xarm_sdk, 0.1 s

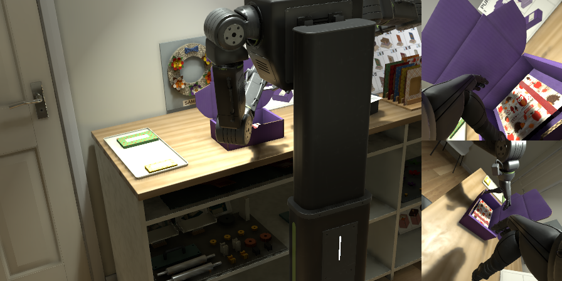R 448 -229 1002, 17 -3 -98, 16 99 0, 81, tips 13 -8 104, 18 86 105, 4 87 105, -11 87 102, -23 86 87. L 456 4 952, 12 13 -98, -99 -2 -12, 81, tips 13 23 96, 18 -101 97, 4 -102 98, -10 -102 95, -23 -97 79. Base. Camera -1139 696 1597, 87 -30 -40, -36 -93 -7
right.set_servo_cartesian([448.4, -229.0, 1001.8, 179.9, 10.0, 170.8])
right.set_gripper_position(850)
right.move_thumb(12.6, -8.5, 103.7)
right.move_index(17.6, 85.6, 105.4)
right.move_middle(3.8, 87.0, 105.0)
right.move_ring(-10.5, 87.4, 102.0)
right.move_little(-23.1, 86.5, 86.5)
left.set_servo_cartesian([456.1, 3.9, 951.5, -172.9, 7.4, -87.8])
left.set_gripper_position(850)
left.move_thumb(12.6, 22.7, 96.3)
left.move_index(17.9, -101.2, 97.0)
left.move_middle(3.7, -101.9, 98.0)
left.move_ring(-10.4, -101.8, 94.8)
left.move_little(-23.2, -97.0, 78.7)
base.move(0.0, 0.0, 0.0)

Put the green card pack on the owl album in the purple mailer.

right.set_servo_cartesian([448.6, -228.1, 1002.0, 180.0, 10.1, 170.8])
right.move_thumb(12.3, -8.0, 103.8)
right.move_index(17.7, 86.8, 104.9)
right.move_middle(3.8, 87.1, 105.0)
right.move_ring(-10.5, 87.5, 101.9)
right.move_little(-23.0, 86.6, 86.6)
left.set_servo_cartesian([441.0, 69.3, 963.1, -172.3, 7.7, -91.7])
left.move_thumb(12.6, 22.8, 96.2)
left.move_index(17.9, -101.2, 97.1)
left.move_middle(3.7, -101.5, 97.5)
left.move_ring(-10.3, -101.6, 95.4)
left.move_little(-23.7, -98.2, 77.3)
base.move(0.2, 0.2, 0.0)
